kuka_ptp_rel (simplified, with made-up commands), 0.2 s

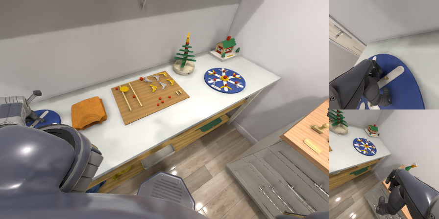R joints 83 98 -34 120 94 -115 56, 334 -320 353, 0 0 -100, 94 -34 0, 26, tips 17 19 107, 16 75 107, 6 44 74, -10 40 66, -21 39 60. L joints 93 72 -79 34 45 -52 46, 224 855 8, 0 1 -100, 7 -100 -1, 26, tips 16 -18 106, 16 -74 108, 6 -44 74, -10 -39 64, -21 -40 58. Torso joints 582. Base. Head 16 53. Camera 103 22 585, 58 17 -80, 28 -96 0

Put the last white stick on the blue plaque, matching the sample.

L: PTP_REL {A1 0.26, A2 0.20, A3 0.07, A4 0.64, A5 -0.07, A6 -0.51, A7 0.14}
L: GRIP(25.7)
L: SET_ring({ring_x -0.2, ring_y -1.1, ring_z 0.9})
L: SET_little({little_x -0.2, little_y 1.1, little_z 0.7})
